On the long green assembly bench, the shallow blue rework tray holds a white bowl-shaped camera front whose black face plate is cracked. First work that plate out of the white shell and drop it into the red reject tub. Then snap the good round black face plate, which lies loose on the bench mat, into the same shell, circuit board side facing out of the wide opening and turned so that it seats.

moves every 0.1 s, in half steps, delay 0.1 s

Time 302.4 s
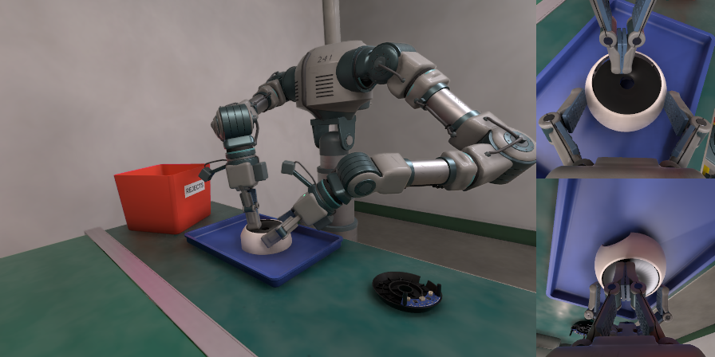C512 R489555393511599494527503596000e471500475 L499560391423558527532499595096e619526391

R506544504
hold
hold
R506540504 L496500502
R506534504
R506524504 L499498503
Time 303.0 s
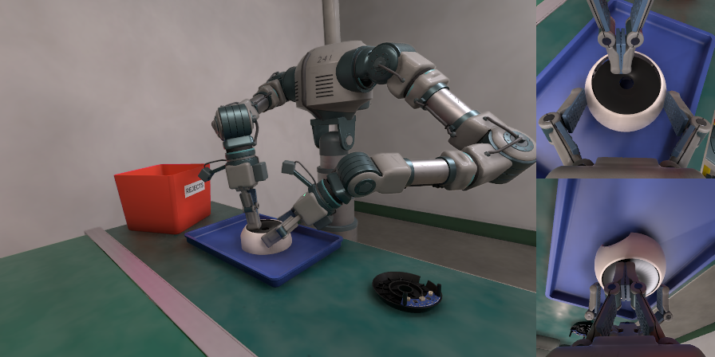C512 R489555393511599495527501596000e472500474 L499560391423558526532500595096e619526392

R505514502
R503504503
R502496504
R501492506500494500500
R497488508501488502500 L501498502
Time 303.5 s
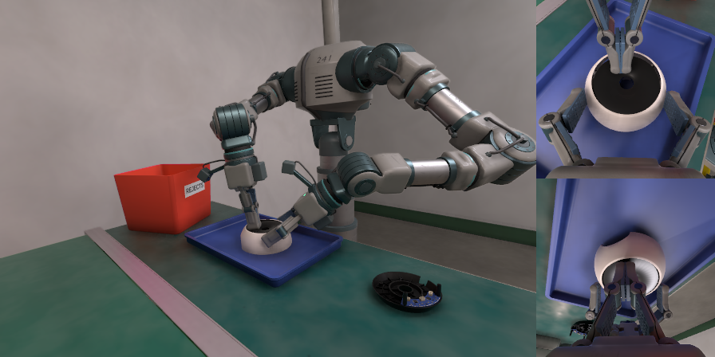C512 R489555392513599496526500596000e471500474 L499560391423558526532500595096e620526392

R493490510501484502500
R493494510498484501500
R497498508498490501500
R500498504500496500500
hold
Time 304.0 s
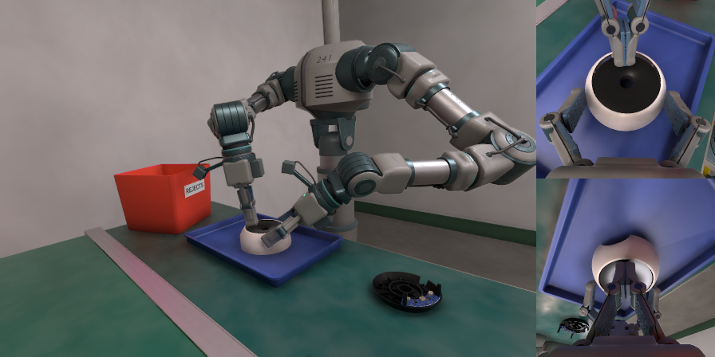C512 R487553394512599498515501599000e470499475 L499560391423558526532500595096e620526392

hold
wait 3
L502500504
hold
R502498504
hold
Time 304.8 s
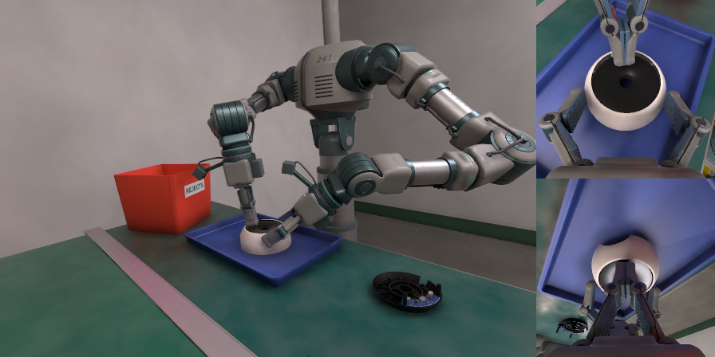C512 R487553394512599498515500599000e470499475 L499560391423558526532500595096e620526392

hold
R499500503
R499502503
R501506502
R501508502
R499512503 L499498503
R500514504 L497500503
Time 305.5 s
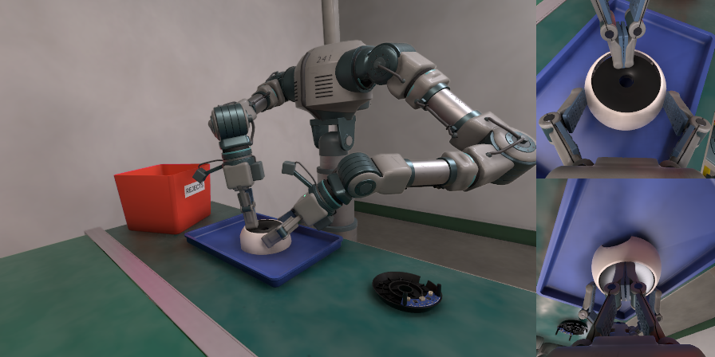C512 R487555393512599498515500599000e471499475 L499560391423558526532500595096e620526392

R500520504
R502526504 L495500504
R502530504
R502536504
R502538504
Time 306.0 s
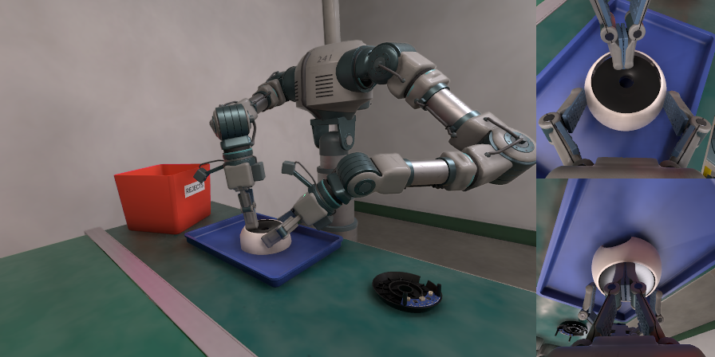C512 R487555393511599497515501599000e471499474 L499560391423558525531500595096e619526392

R502540504
hold
hold
R506542504 L495502502
R509542505
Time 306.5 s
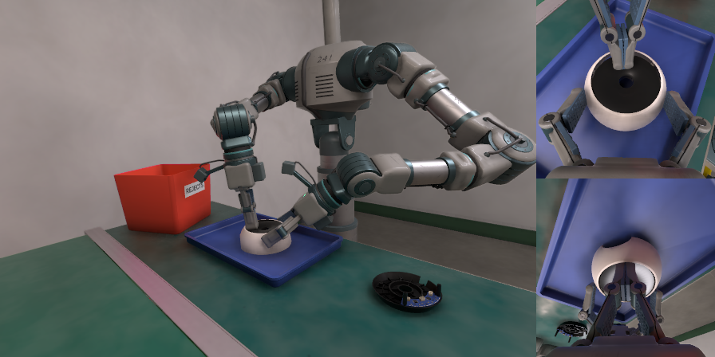C512 R487555393510599497515501599000e472499474 L499560391423558525531500595096e619526392

hold
R510544507
R511544510 L495504498
R511542515
R513542518 L494502496
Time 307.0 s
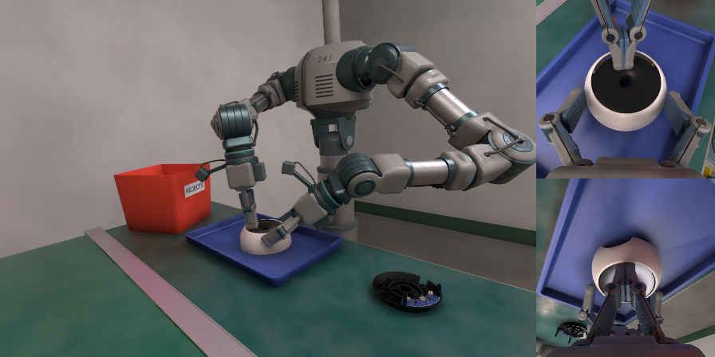C512 R487555393509600495515503599000e471500475 L499560391423558525531500595096e619526392

R512542521 L493502494
hold
hold
R512542512 L494502496
R511542506 L495504498
